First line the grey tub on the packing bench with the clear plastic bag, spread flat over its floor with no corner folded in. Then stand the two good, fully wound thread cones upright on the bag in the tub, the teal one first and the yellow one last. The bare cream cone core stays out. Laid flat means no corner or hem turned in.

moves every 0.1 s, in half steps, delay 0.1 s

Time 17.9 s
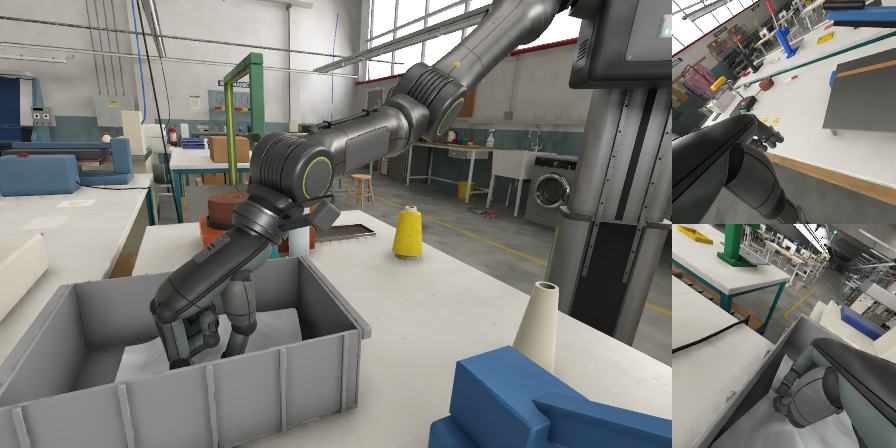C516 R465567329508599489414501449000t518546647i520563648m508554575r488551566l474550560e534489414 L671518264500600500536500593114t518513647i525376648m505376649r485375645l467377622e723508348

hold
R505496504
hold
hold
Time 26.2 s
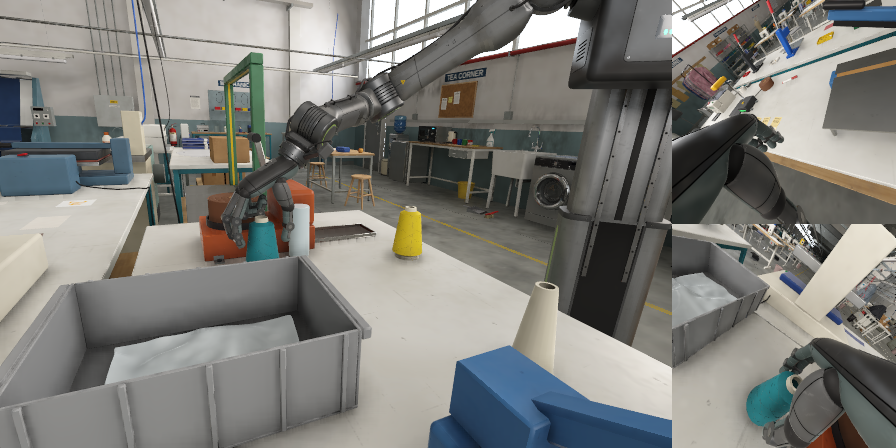C516 R459556418500600500409500459073t518510648i528602649m508601649r488548579l474546571e524482504 L671518264500600500536500593114t518513647i525376648m505376649r485375645l467377622e723508347

Rm500495500
Rt500503500i500495500m500495500
Rt500503500i500495500m500495500
Rt500503500i500495500m500495500
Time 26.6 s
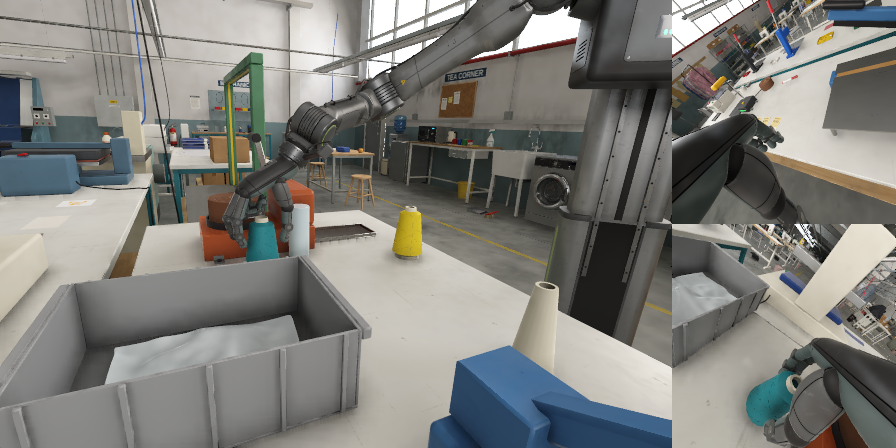C516 R459556418500600500409500459064t518514648i528596649m508596649r488548579l474546571e524482504 L671518264500600500536500593114t518513647i525376648m505376649r485375645l467377622e723508347

Rt500504500i500495500m500495500
Rt500504500i500495500m500495500
Rt500504500i500495500m500494500
Rt500505500i500501500m500494500
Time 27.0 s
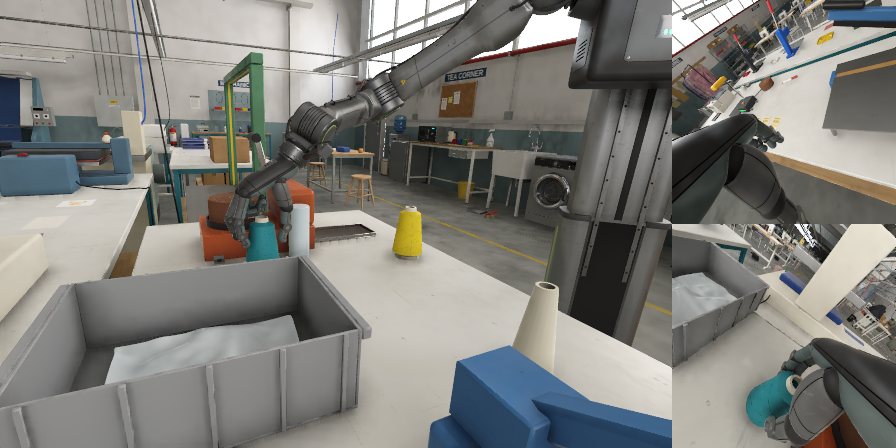C516 R459556418500600500409500459054t518518648i528590649m507589649r488548579l474546571e524482504 L671518264500600500536500593114t518513647i525376648m505376649r485375645l467377622e723508347

Rt500505500i500502500m500494500
Rt500502499i500498499m500498499
Rt500510498i499492499m500495498r500500498l501500498
Rt501518497i499489499m500491497r500500496l501500497
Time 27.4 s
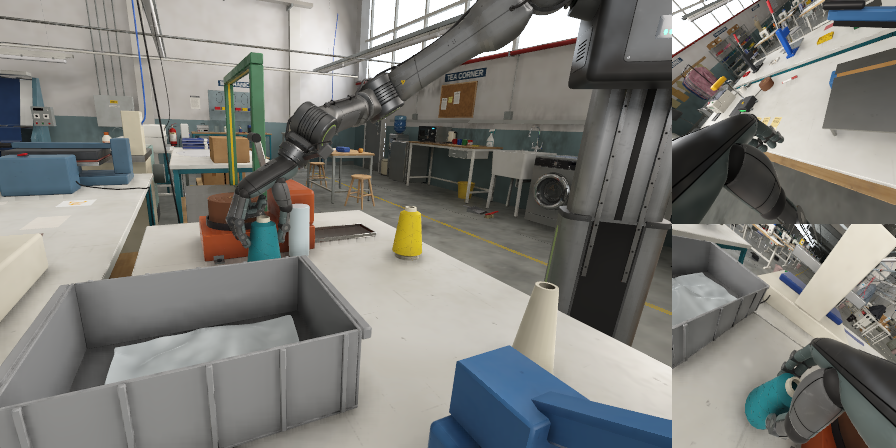C516 R459556418500600500409500459048t518521648i528588649m507585650r488548579l474547571e524482504 L671518264500600500536500593114t518513647i525376648m505376649r485375645l467377622e723508347

Rt501522495i499490498m500489496
Rt501521496r500500497l501501497
Rt501522495i499489498m499488496r500500497l501501497
Rr500500497l501501497
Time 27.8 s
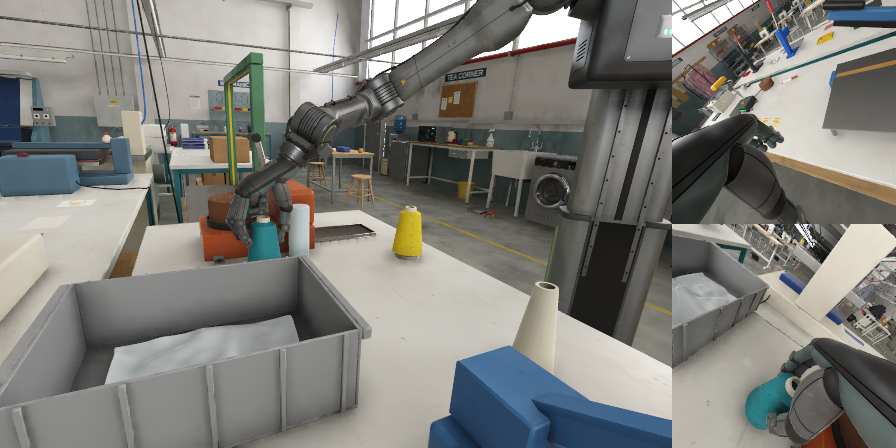C516 R459556418500600500409500459045t518523648i528586649m508585649r488548575l475547568e524482504 L671518264500600500536500593114t518513647i525376648m505376649r485375645l467377622e723508347

Rr500500497l500500497
Rr500501497l500500497
R503494502
R503474502t502522496r499501497l500501498
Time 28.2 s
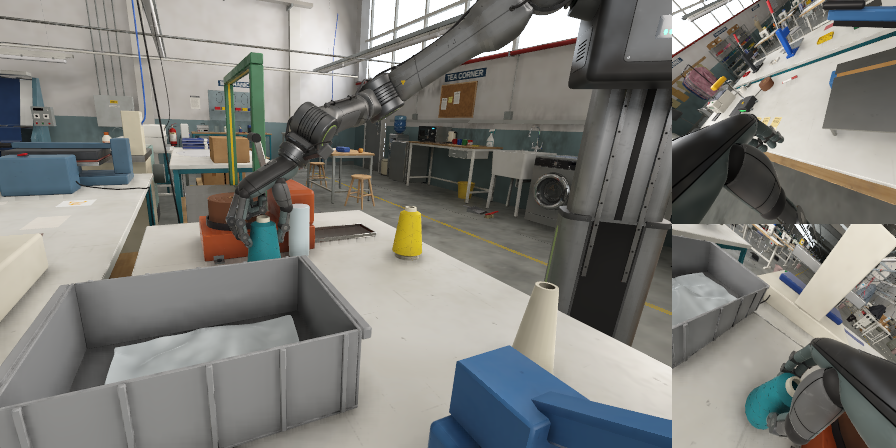C516 R459556418500600500409500459044t518523648i528586649m507584649r489549570l475548563e524482504 L671518264500600500536500593114t518513647i525376648m505376649r485375645l467377622e723508347

R503446502
R505412494
R505386484r500502498l500501499
R511382456
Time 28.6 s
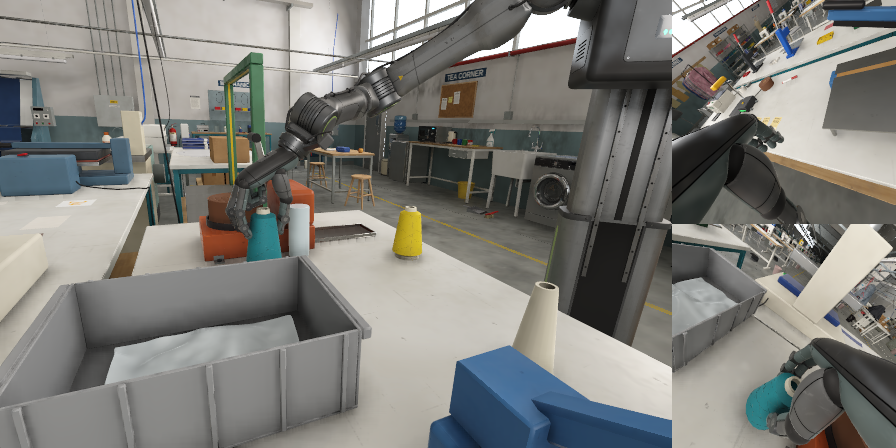C516 R459550418500600500409500459044t518523648i528585649m507584649r488549568l474549562e521477506 L671518264500600500536500593114t518513647i525376648m505376649r485375645l467377622e723508347

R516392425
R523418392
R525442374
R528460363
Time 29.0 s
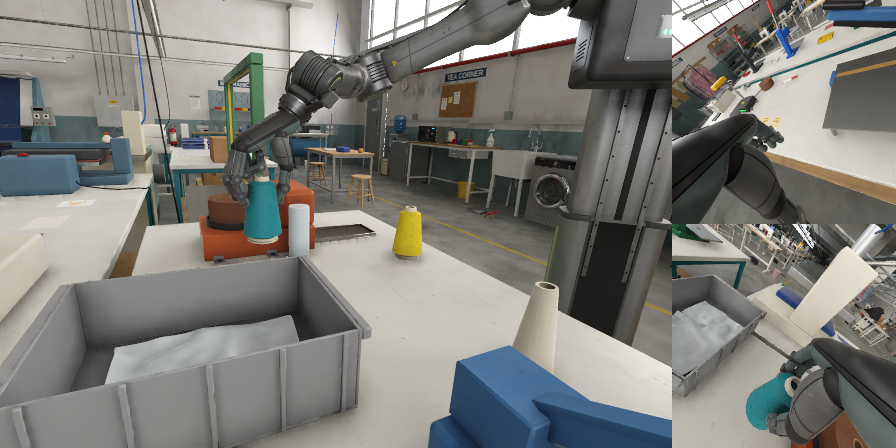C516 R461532406500600500409500459044t518523648i528585649m507584649r488551567l474549561e515473496 L671518264500600500536500593114t518513647i525376648m505376649r485375645l467377622e723508347

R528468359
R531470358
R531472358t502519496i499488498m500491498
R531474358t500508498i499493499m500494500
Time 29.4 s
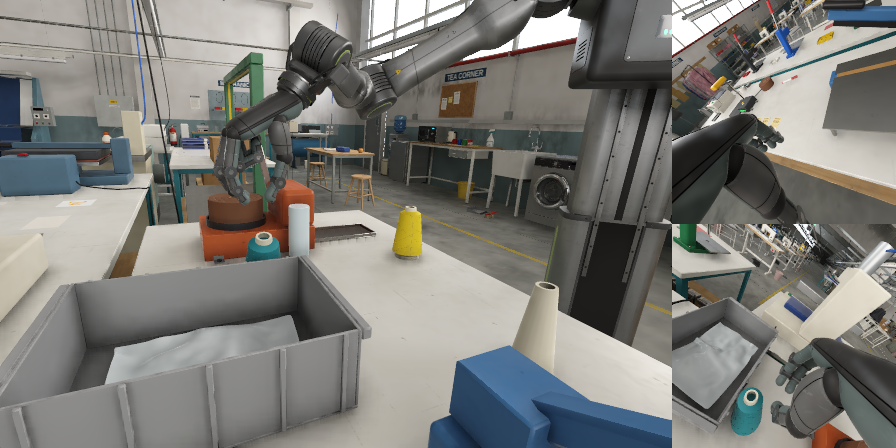C516 R465527386500600500409500459016t519541645i527576647m507574646r488551567l474549561e516482479 L671518263500600500536500593114t518513647i525376648m505376649r485375645l467377622e723508347

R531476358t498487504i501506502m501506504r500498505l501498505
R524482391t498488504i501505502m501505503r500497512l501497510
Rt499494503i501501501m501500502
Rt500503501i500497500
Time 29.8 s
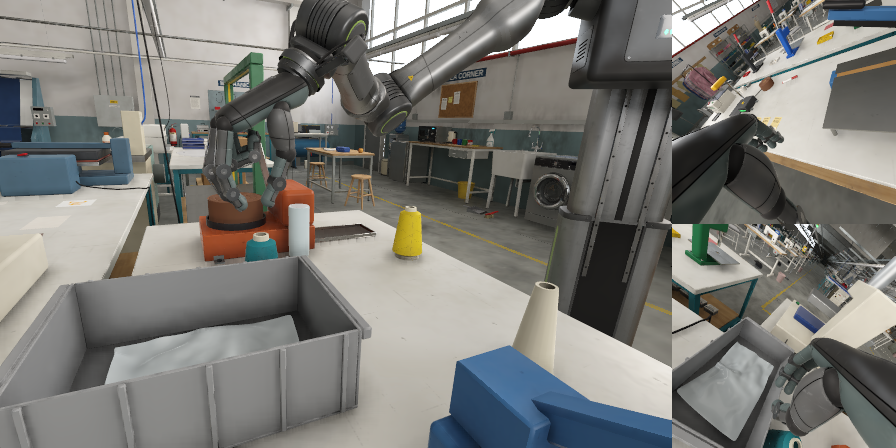C516 R469524363500600500409500459022t518536647i528577649m507575649r488548573l475547566e520490455 L671518263500600500536500593114t518513647i525376648m505376649r485375645l467377622e723508348

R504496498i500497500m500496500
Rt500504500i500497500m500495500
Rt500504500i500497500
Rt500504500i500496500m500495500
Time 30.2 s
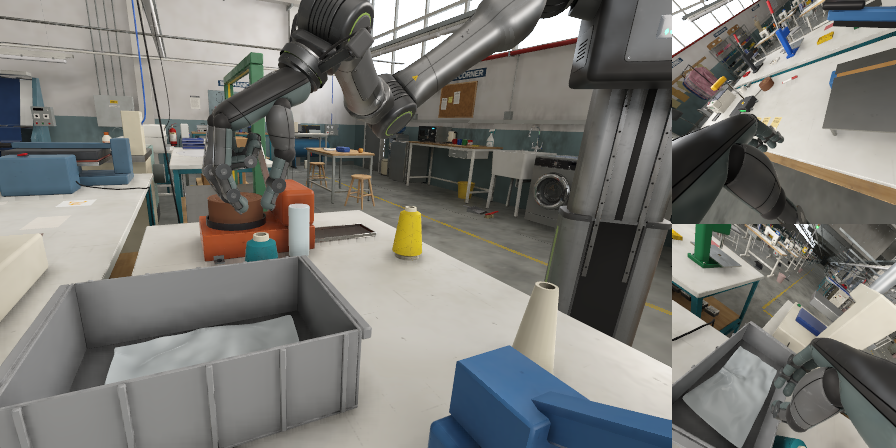C516 R469524360500600500409500459014t518540648i528573649m508570649r488548579l475546571e521490451 L671518264500600500536500593114t518513647i525376648m505376649r485375645l467377622e723508348

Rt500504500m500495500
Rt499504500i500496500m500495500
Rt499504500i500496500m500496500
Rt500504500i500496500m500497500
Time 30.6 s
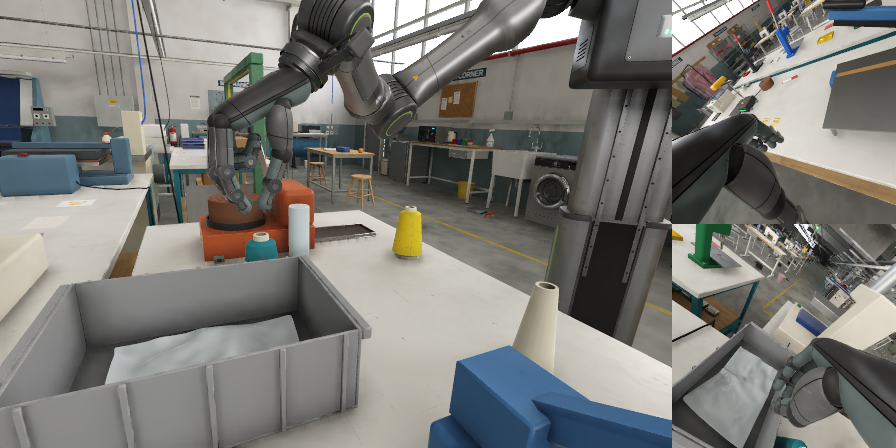C516 R469524360500600500409500459003t518545648i528569649m508563649r488548579l475546571e521490451 L671518263500600500536500593114t518513647i525376648m505376649r485375645l467377622e723508347

R501498508t500496500i500502500m500507500
R499506524t500492500i500506500m500511500
R496516545t500489500i500510500m500513500
R491528568t500489500i500510500m500511500 L503498502
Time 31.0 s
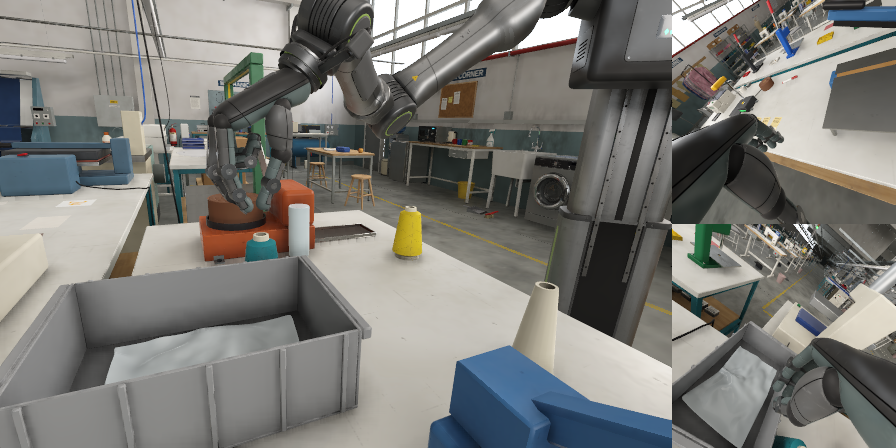C516 R469524361500600500409500459007t518543648i528569649m508568649r488548579l475546571e521490452 L671518263500600500536500593114t518513647i525376648m505376649r485375645l467377622e723508348

R488536586t500489500i500511500m500511500
R484540601t500489500i500511500m500511500
R485542604t500489500i500511500m500511500
R485538596t500489500i500510500m500511500
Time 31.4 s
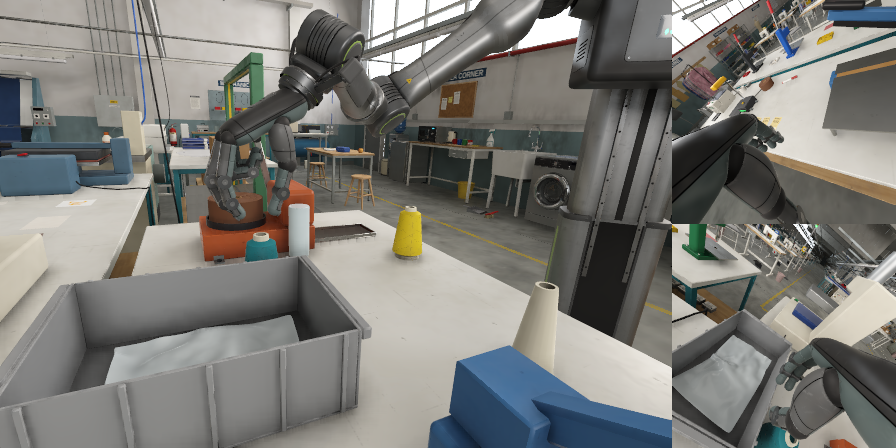C516 R467529373500600500409500459036t518529648i528583649m508583649r488548579l475546571e520490466 L671518264500600500536500593114t518513647i525376648m505376649r485375645l467377622e723508348

R488532583t500489500i500510500m500510500
R491526566t500489500i500510500m500510500
R493518550t500491500i500508500m500508500
R497510530
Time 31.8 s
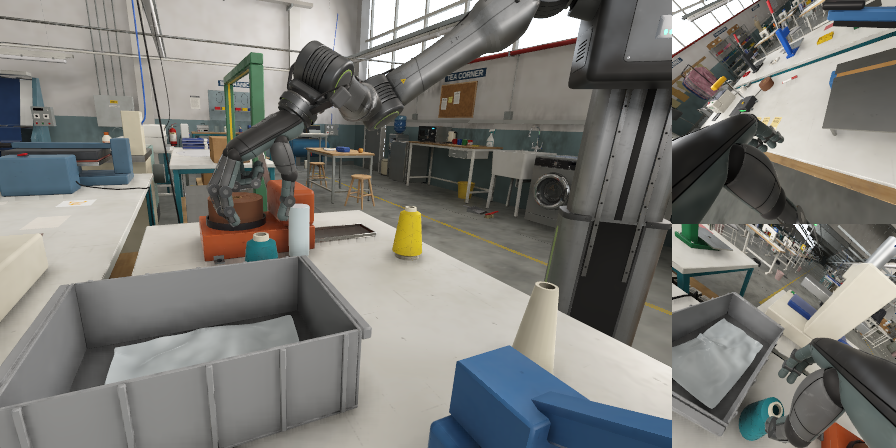C516 R464536388500600500409500459067t518514648i528598649m508598649r488548579l475546571e519486482 L671518264500600500536500593114t518513647i525376648m505376649r485375645l467377622e723508347

hold
hold
hold
hold
